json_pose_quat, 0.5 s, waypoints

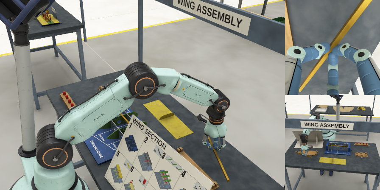R 612 -139 70, 9 -3 -100, 93 -35 10, 2, tips 0 -13 146, 4 5 145, -6 5 144. Base. Camera -125 -775 939, 42 73 -54, 87 -50 1
{"arm": {"position": [0.612, -0.139, 0.070], "rotation": [0.040, 0.822, 0.567, 0.030], "gripper": 0.002, "thumb": [0.000, -0.013, 0.146], "index": [0.004, 0.005, 0.145], "middle": [-0.006, 0.005, 0.144]}, "base": [0.000, 0.000, 0.000]}

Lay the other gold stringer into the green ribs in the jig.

{"arm": {"position": [0.504, 0.022, 0.108], "rotation": [0.017, 0.782, 0.623, 0.013], "gripper": 0.017, "thumb": [0.000, 0.009, 0.132], "index": [-0.019, -0.012, 0.125], "middle": [0.016, -0.009, 0.126]}}
